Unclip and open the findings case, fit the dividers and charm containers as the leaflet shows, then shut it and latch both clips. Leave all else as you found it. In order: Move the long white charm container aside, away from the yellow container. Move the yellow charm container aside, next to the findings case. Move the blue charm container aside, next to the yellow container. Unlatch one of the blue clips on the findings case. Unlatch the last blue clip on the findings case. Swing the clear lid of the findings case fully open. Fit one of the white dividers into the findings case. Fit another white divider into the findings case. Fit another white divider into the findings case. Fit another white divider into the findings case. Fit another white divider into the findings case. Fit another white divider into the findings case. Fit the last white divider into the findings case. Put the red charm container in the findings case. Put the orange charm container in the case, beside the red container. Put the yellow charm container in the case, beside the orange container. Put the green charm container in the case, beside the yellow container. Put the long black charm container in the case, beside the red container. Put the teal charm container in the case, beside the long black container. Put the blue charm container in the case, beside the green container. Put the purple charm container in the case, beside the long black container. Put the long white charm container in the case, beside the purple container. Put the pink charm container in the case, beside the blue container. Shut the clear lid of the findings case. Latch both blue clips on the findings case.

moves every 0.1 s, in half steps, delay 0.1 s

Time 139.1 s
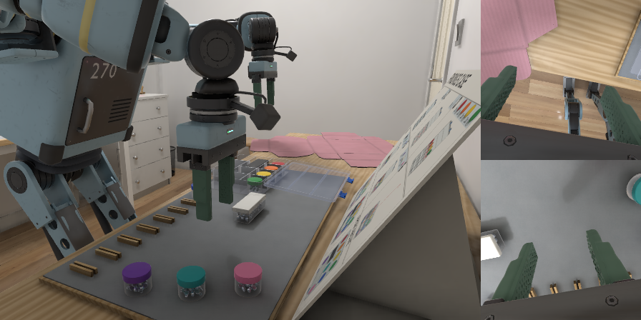C515 R490550358500600501457501410054e418472349 L517530505505600498456500410090e497470580

R478504398
R482506407498498501500e485504496
R488514435e497504500
R494520465
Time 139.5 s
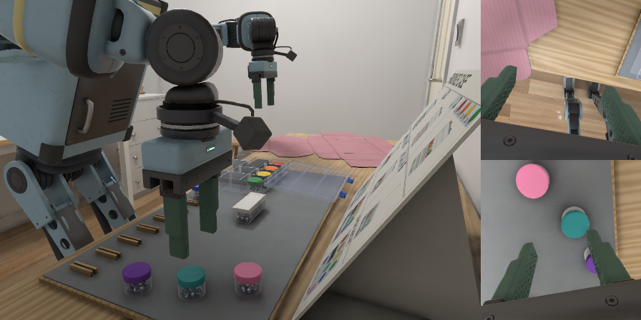C515 R486551337500600501457501410054e413474347 L517530505505600498456500410090e497470580

R497516490
R500504497499500498500
hold
hold
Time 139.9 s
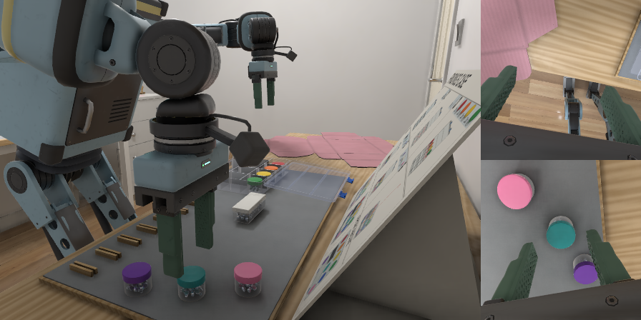C515 R485554334500600500457500410054e413475347 L517530505505600498456500410090e497470580

R502514499500500500494
R502528499500500500487
R500530500
R500524500
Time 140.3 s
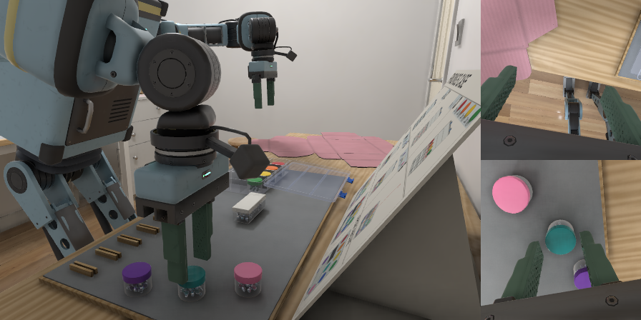C515 R485558334500600500457500409041e414476347 L517530505505600498456500410090e497470580

hold
R500504500
hold
R500502500500500500484
hold
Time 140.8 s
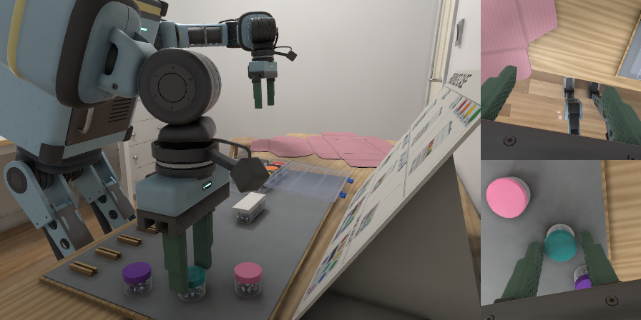C515 R486560334500600500457500410041e414478347 L517530505505600498456500410090e497470580

R500500500
hold
R500486500
R500464500
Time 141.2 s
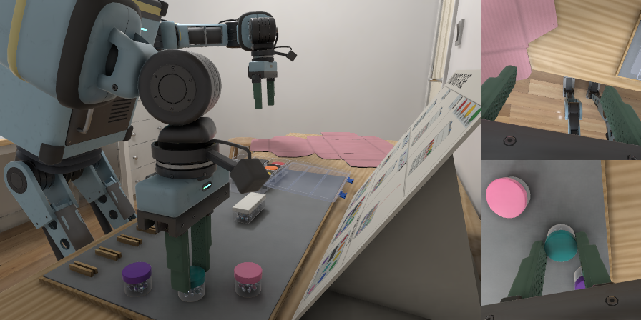C515 R486560334500600500457500410033e414477347 L517530505505600498456500410090e497470580

R502444516500500500490
R505438541
R512450571
R514474594e511478505
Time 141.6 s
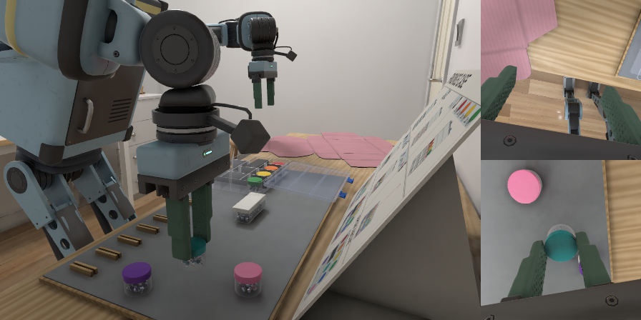C515 R486550338501600500457500410032e412474347 L517530505505600498456500410090e497470580

R517494609501502502500e521484509
R518500610e528492512
R518500610e536494516
R518498610502500499500e537494517
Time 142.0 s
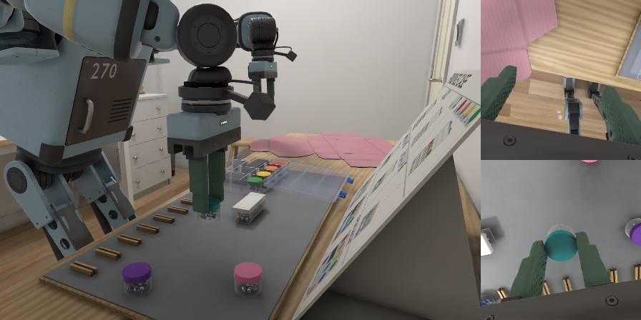C515 R489547360500600500457500410032e416470348 L517530505505600498456500410090e497470580

R517500609e542492521
R515502610
R518498608
R518498608500502500500
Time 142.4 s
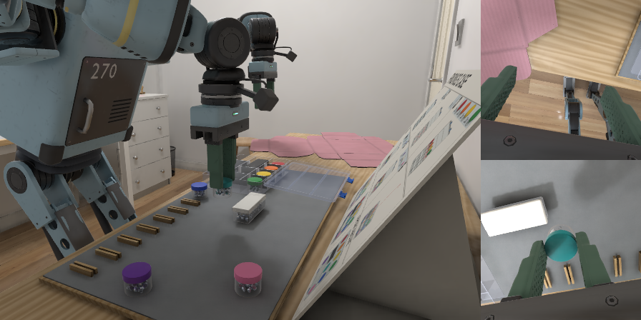C515 R494547386501600500456501410032e428469355 L517530505505600498456500410090e497470580

R517500609
R517500609e558492547
R517500609
R518498610499500498500
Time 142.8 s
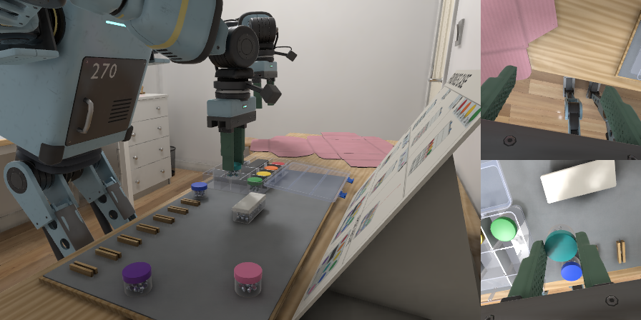C515 R497547407501600500456500410032e438468362 L517530505505600498456500410090e497470580

R517502606
R518504600
R515510578
R508518549502500499500e525506534
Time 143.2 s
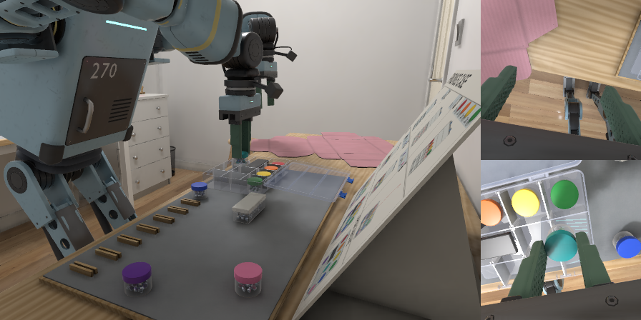C515 R501547432501600500456500410032e452470378 L517530505505600498456500410090e497470580

R502518520
R502508506
R500502500
R500500500
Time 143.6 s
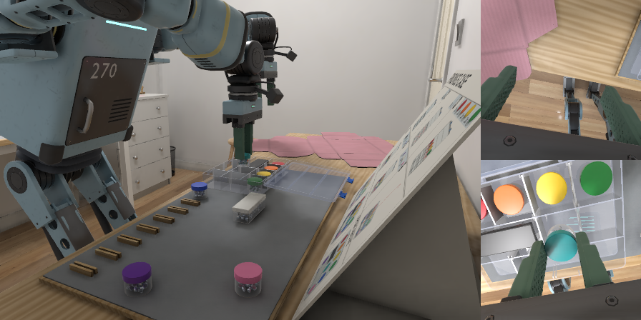C515 R502550436502600500455501410032e454470380 L517530505505600498456500410090e497470580

hold
R502508499
R503524498498502501500
R503534498
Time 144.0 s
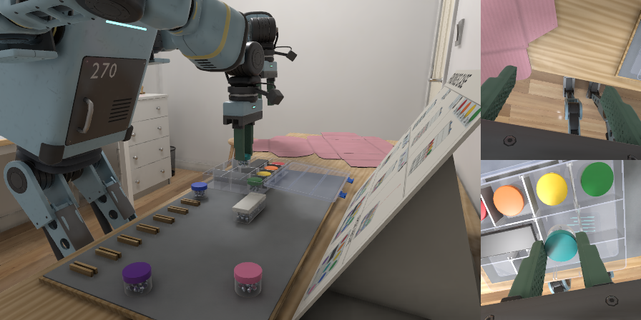C515 R502552436501600500455501411032e454471380 L517530505505600498456500410090e497470580

R502536499
R500526500499500498510
R500512500499500498508
hold
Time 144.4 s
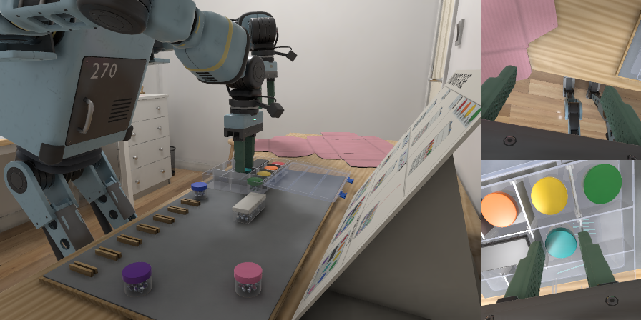C515 R502558436502600499455500411040e455475381 L517530505505600498456500410090e497470580

hold
R500488500
R499468498
R483460483501498502514
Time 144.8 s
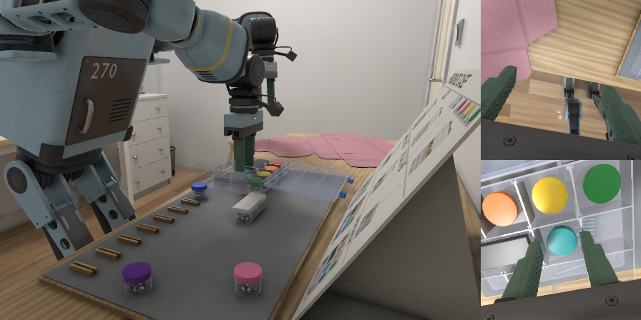C515 R502556436502600499455500411040e455474381 L517530505505600498456500410090e497470580

R455468458
R434482436
R426492428501498502500e435482426
R428500431e434488432
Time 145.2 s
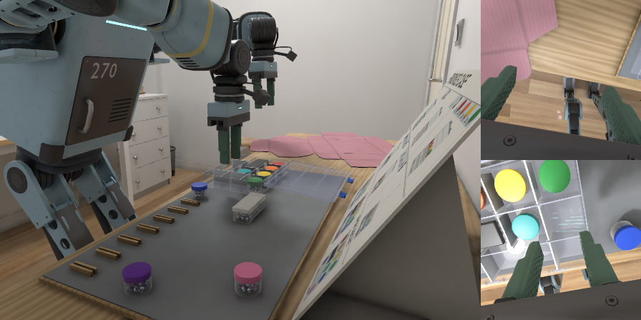C515 R492550426501600500456500410041e448470372 L517530505505600498456500410090e497470580

R434504436501498502500e434496439
R449512450501498502500e448504456
R471518469
R486520488
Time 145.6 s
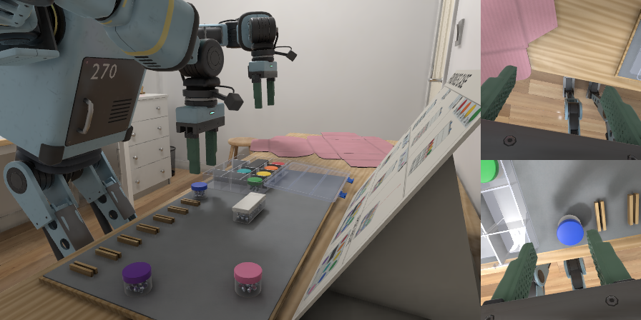C515 R480552414501600501457501410054e434468359 L517530505505600498456500410090e497470580

hold
hold
hold
hold
R496516498500500500494
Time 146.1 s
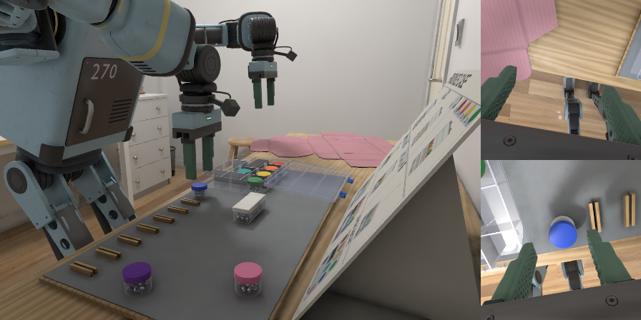C515 R479554413501600500457501410054e433469358 L517530505505600498456500410090e497470580

R496528498500500500487
R496532498
R500524500
R500516500
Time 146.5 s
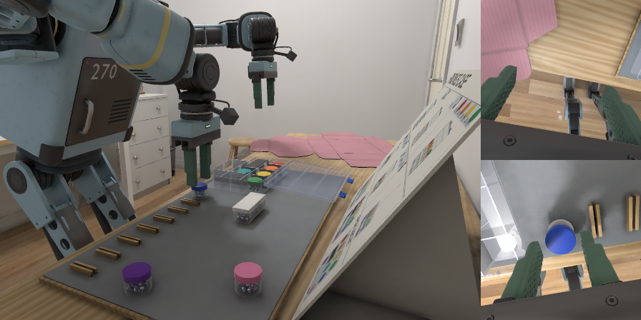C515 R478558413501600500457501410041e433472358 L517530505505600498456500410090e497470580

hold
hold
R500498500500500500484
hold
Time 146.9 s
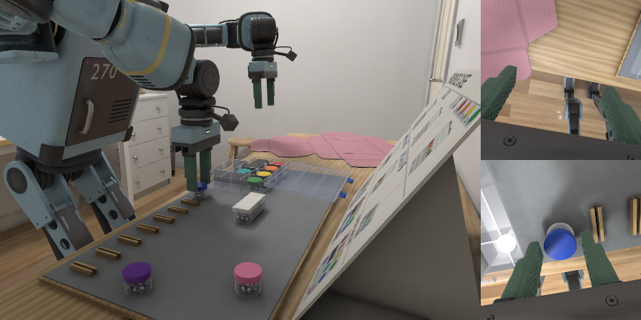C515 R478560413501600500457501410039e434473358 L517530505505600498456500410090e497470580

R500500500
hold
R500496500
R500474500500500500490
R505452504
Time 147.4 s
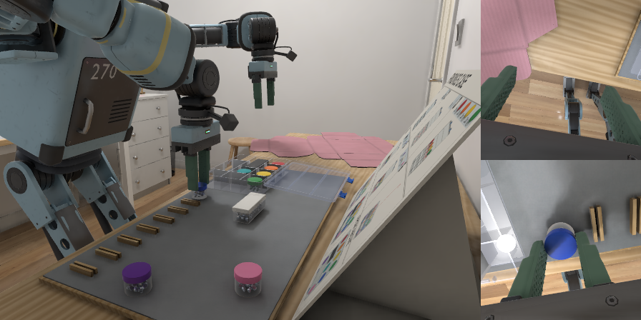C515 R478559413500600500457501410032e433472358 L517530505505600498456500410090e497470580

R526442518
R553446536498502501500e539468533
R572468549497504500500
R579490551
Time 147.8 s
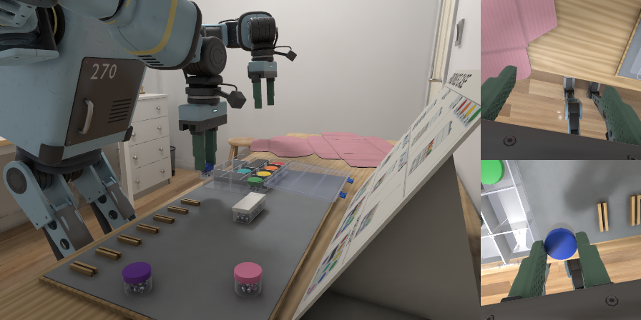C515 R484549416500600500457500410032e437468361 L517530505505600498456500410090e497470580

R557512538499502498500
R532516521
R513514508
hold
